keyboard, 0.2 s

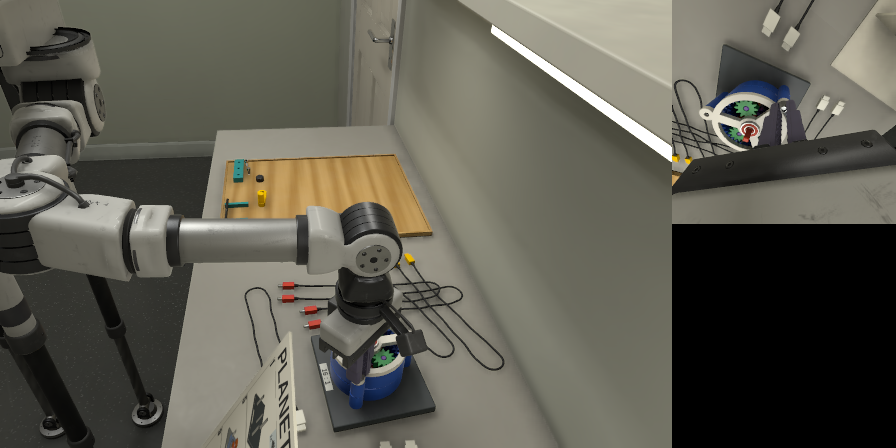R 43 549 418, 0 100 -1, -64 -1 -76, 9. Base. Camera 641, 1 59 81, 100 -2 0

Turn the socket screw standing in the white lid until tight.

> a1 e23 x9
